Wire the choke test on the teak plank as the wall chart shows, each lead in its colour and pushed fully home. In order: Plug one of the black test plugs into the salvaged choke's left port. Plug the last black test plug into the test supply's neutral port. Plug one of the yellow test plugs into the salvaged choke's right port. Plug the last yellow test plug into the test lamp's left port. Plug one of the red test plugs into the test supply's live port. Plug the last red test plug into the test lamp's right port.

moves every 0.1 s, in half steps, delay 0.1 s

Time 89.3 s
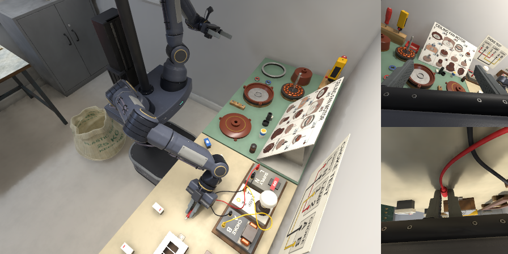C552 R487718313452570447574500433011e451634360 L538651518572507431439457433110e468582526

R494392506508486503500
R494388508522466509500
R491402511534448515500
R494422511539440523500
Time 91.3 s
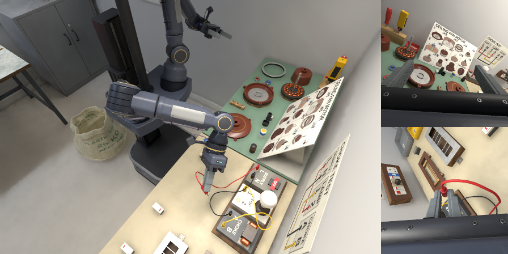C552 R504675321478567429471565570011e442613369 L538651518572507431439457433110e468582526

R566504517496438551500
R569510517499440551500
R568516515502438551500e534524501
R561522511505436548500
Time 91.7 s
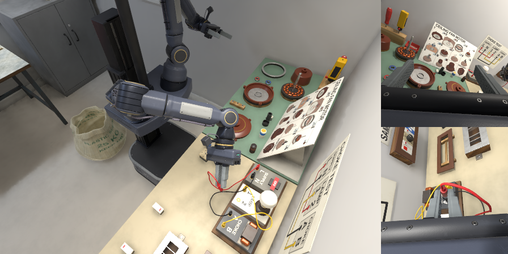C552 R518676324491561421422545544011e449615371 L538651518572507431439457433110e468582526

R556528509509436547500
R551540507513434543500
R542552501516438537500
R531566498514452526500
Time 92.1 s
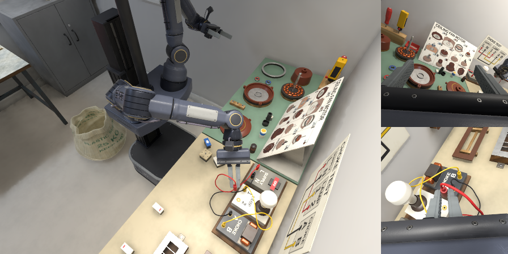C552 R530682326506565424401513503011e452619370 L538651518572507431439457433110e468582526

R521570499508474511500
R510560502504490504500
R503548500
R500534500
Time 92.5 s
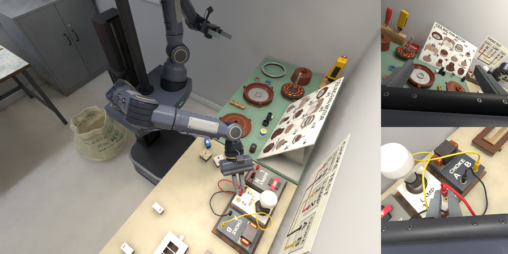C552 R536698325514572432402501480011e455627366 L538651518572507431439457433110e468582526

R497524500500500500500
R497510500
hold
R499498501
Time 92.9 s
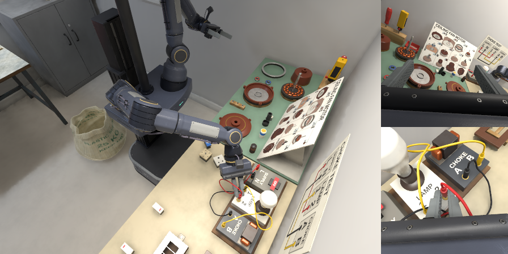C552 R536702325514572432402501480011e456629366 L538651518572507431439457433110e468582526

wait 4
R499502499
R497506497
R497508497
R499508501
